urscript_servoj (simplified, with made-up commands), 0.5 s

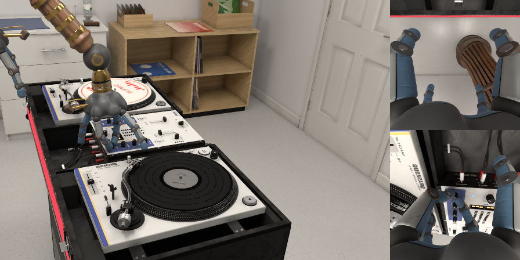R joints -26 108 138 102 69 33 123, 653 -354 6, 0 -16 -99, 100 1 0, 6, tips 0 -14 178, 116 0 177, 1 12 178, -116 0 177. L joints 92 -66 -106 121 -76 -115 64, 496 -46 197, 0 0 -100, 0 -100 0, 195, tips 0 110 179, 110 0 179, 0 -110 179, -110 0 179. Torso joints 469. Camera -405 -970 690, 85 27 -46, 34 -94 8
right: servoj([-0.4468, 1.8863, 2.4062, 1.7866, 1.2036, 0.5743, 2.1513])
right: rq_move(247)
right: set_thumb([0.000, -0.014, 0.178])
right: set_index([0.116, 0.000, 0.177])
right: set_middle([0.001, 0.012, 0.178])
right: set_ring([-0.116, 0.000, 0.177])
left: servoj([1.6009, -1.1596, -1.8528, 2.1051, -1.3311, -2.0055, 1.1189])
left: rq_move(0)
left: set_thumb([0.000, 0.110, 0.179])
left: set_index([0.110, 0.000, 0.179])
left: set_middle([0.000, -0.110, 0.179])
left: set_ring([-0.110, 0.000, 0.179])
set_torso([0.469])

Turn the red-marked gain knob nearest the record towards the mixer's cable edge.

right: servoj([-0.4541, 1.8769, 2.3938, 1.7731, 1.1767, 0.6021, 2.2939])
right: rq_move(255)
right: set_thumb([0.000, 0.010, 0.162])
right: set_middle([-0.001, -0.020, 0.152])
left: servoj([1.6005, -1.1590, -1.8521, 2.1064, -1.3305, -2.0054, 1.1182])
